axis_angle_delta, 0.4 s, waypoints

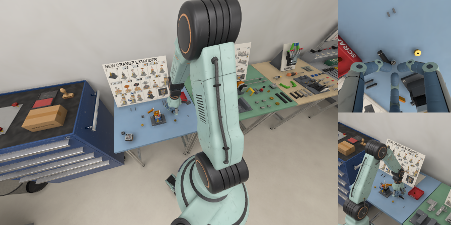R 367 -155 38, 1 0 -100, -12 99 0, 14, tips 0 -15 133, 13 7 133, -13 8 132. Base. Camera 28 164 678, 45 -36 -82, -63 -77 0

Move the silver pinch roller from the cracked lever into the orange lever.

position: 0.1 0.1 -2.9; rotation: -0.67 -0.47 -0.57 0.1; gripper: 1.4; thumb: 0.0 0.0 0.0; index: 0.0 0.0 0.0; middle: 0.0 0.0 0.0
base: 0.0 0.0 0.0
